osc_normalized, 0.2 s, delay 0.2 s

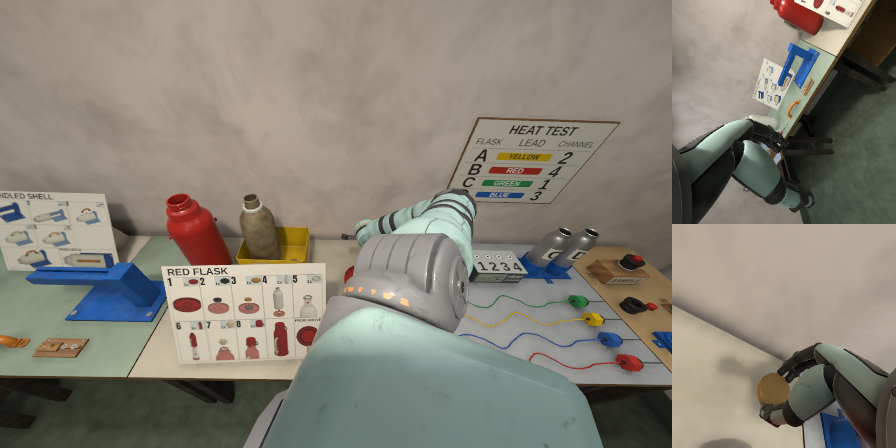R 131 -687 63, 0 -1 -100, -5 -100 1, 41, tips 13 12 104, 18 65 105, 3 65 105. L 550 501 403, 35 26 -90, -60 80 0, 64, tips 13 -1 104, 18 -78 105, 3 -78 105. Base. Head -68 42. Camera 39 -77 750, 26 -68 -68, -92 -38 3

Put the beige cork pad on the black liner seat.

[-0.015, 0.127, 0.017, -0.006, -0.004, 0.227, 0.36, 0.000, 0.000, 0.000, 0.000, 0.000, 0.000, 0.000, 0.000, 0.000, 0.000, 0.000, 0.000, 0.000, 0.000, 0.000, -0.58, 0.000, 0.000, 0.000, 0.000, 0.000, 0.000, 0.000, 0.000, 0.000, 0.000, 0.000, 0.000, 0.000, 0.000]
